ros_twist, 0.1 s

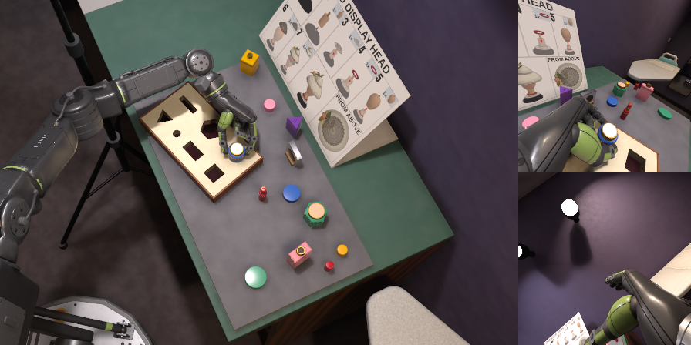R 403 -117 411, 19 98 -3, 95 -17 28, 96, tips 15 -12 123, 21 106 124, 4 106 125, -13 107 122, -28 104 102. L 436 538 75, 5 -76 -65, -100 -8 3, 23, tips 15 -20 124, 15 -69 125, 6 -45 63, -10 -43 56, -22 -42 51. Base. Camera 511 -65 1486, -1 36 -93, 99 12 3

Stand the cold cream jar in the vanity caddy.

right_twist: {linear: {x: 0.000, y: 0.000, z: 0.000}, angular: {x: 0.00, y: 0.00, z: 0.00}}
right_gripper: {position: 0.096}
right_thumb: {thumb_x: 0.000, thumb_y: 0.000, thumb_z: 0.000}
right_index: {index_x: 0.000, index_y: 0.000, index_z: 0.000}
right_middle: {middle_x: 0.000, middle_y: 0.000, middle_z: 0.000}
right_ring: {ring_x: 0.000, ring_y: 0.000, ring_z: 0.000}
right_little: {little_x: 0.000, little_y: 0.000, little_z: 0.000}
left_twist: {linear: {x: 0.001, y: -0.006, z: -0.043}, angular: {x: 0.00, y: 0.00, z: 0.00}}
left_gripper: {position: 0.007}
left_thumb: {thumb_x: 0.000, thumb_y: 0.000, thumb_z: 0.000}
left_index: {index_x: 0.000, index_y: 0.000, index_z: 0.000}
left_middle: {middle_x: 0.000, middle_y: 0.000, middle_z: 0.000}
left_ring: {ring_x: 0.000, ring_y: 0.000, ring_z: 0.000}
left_little: {little_x: 0.000, little_y: 0.000, little_z: 0.000}
cmd_vel: {linear: {x: 0.000, y: 0.000}, angular: {z: 0.00}}
